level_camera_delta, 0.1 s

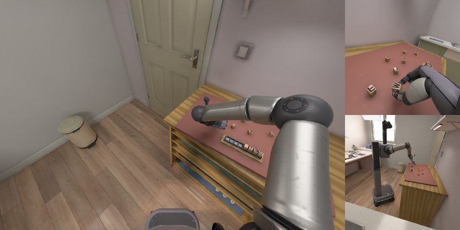R 248 512 403, 24 82 52, 90 0 -43, 5, tips 13 27 104, 13 50 105, 6 38 52, -8 36 47. Base. Head 0 48. Camera 1432, 0 74 67, 100 0 0

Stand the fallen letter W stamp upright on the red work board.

R500519509501500500495t501510497i501491497m500500500r500500500 B500500500
